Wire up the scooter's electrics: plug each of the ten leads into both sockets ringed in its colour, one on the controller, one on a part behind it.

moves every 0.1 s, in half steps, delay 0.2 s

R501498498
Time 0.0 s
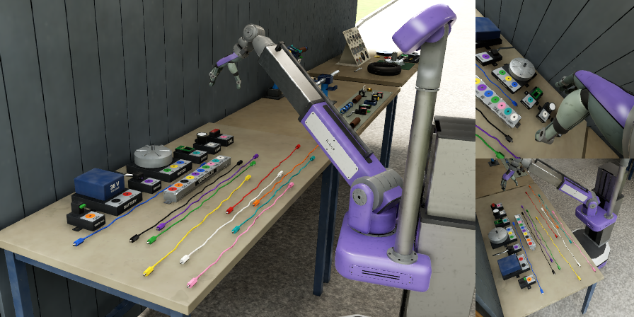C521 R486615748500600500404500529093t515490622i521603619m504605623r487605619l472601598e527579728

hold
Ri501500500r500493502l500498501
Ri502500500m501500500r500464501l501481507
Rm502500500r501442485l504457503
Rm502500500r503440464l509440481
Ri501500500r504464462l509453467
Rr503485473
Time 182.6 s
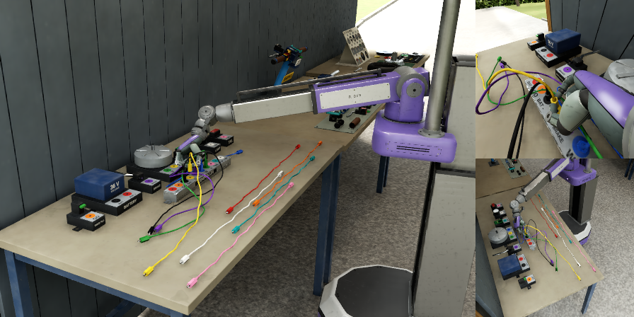C521 R456682691524577441403514479000t518536605i519558603m507533570r492529564l483530557e495637728

Rt501516490i503487492m500500499r500500498l500501499
Rl501501500
Rt501518488i503485490r500500499
Rt501514491i502489493r500500499l501500500
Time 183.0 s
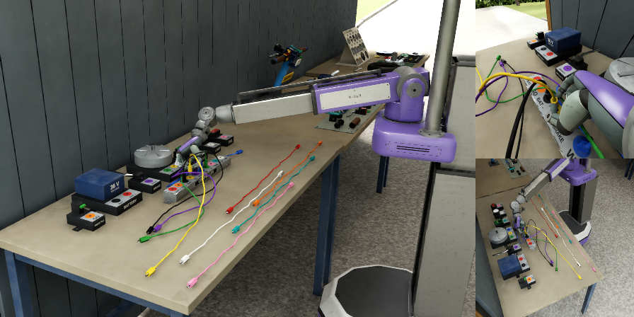C521 R456683691524577441403514479000t518536605i519558603m507533570r492529563l482531556e495638728

Rt501511493i502491495
Rl501500501
hold
hold
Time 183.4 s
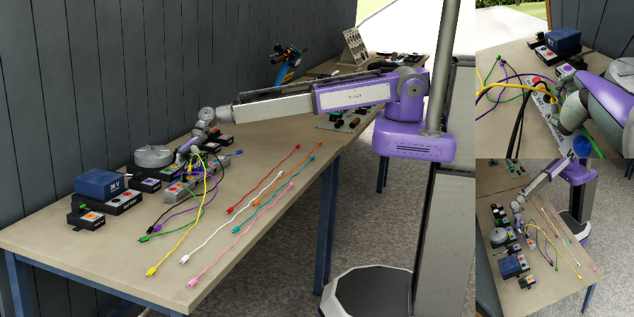C521 R456683691524577441403514479000t517536605i522558604m507532569r492529563l483531556e495638728

hold
hold
hold
hold
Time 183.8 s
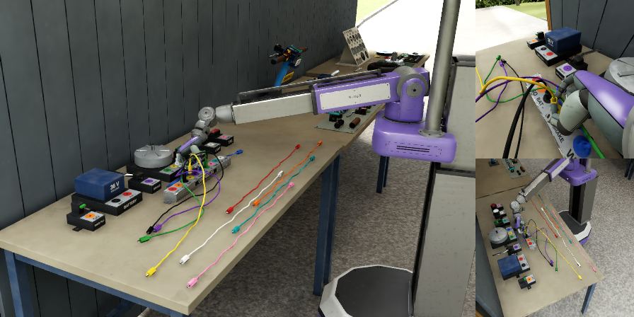C521 R456683691524577441403514479000t518536605i520559604m507532569r492529563l483531556e495638728

hold
hold
hold
hold
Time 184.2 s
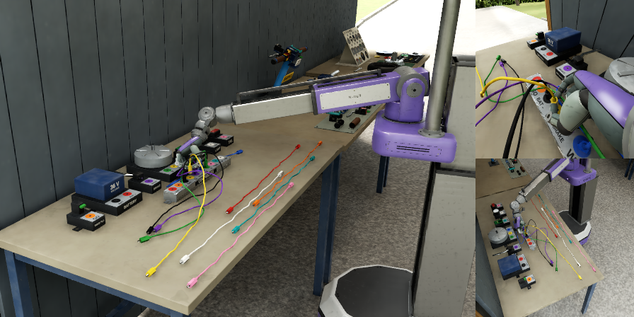C521 R456683691524577441403514479000t518536605i520559604m507532569r492529563l483531556e495638728

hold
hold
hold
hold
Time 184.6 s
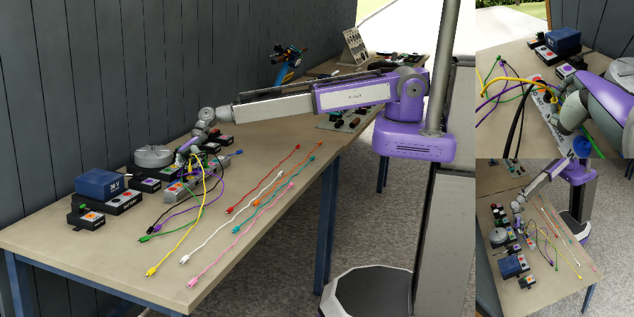C521 R456683691524577441403514479000t518536605i520559604m507532569r492529563l483531556e495638728

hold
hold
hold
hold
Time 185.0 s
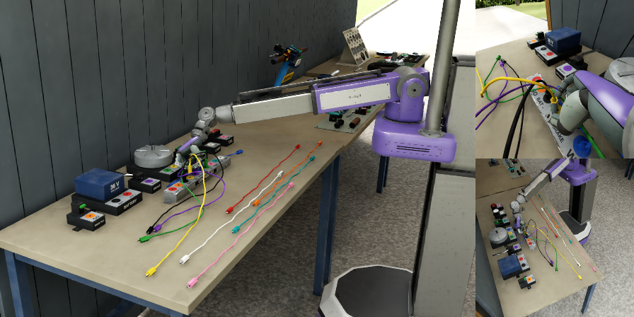C521 R456683691524577441403514479000t518536605i520559604m507532569r492529563l483531556e495638728

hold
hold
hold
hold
